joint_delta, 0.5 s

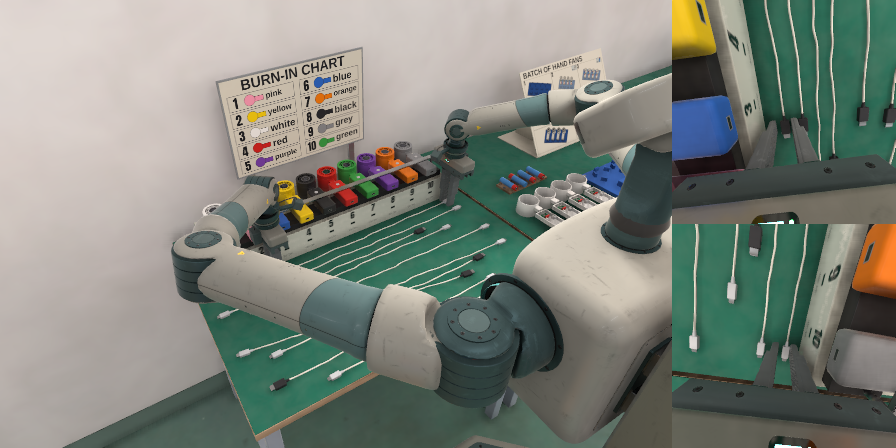R joints 94 38 -112 80 -85 69 -51, 708 -297 815, 4 0 -100, 100 4 4, 21. L joints 89 39 -103 80 -88 77 -48, 699 291 814, 0 -1 -100, -100 -3 0, 27. Torso joints 649. Base. Camera -161 535 1657, 70 -35 -62, -49 -87 -5

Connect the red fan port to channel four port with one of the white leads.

R500497500497503504498479 L500502499505496497504473 B500500500
